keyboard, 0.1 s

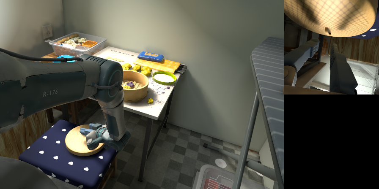R -213 698 727, -73 41 55, -64 -11 -76, 37. Camera 1090, 6 53 84, 99 -10 0

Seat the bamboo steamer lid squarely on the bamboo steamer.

> a1 f9 w3 q1
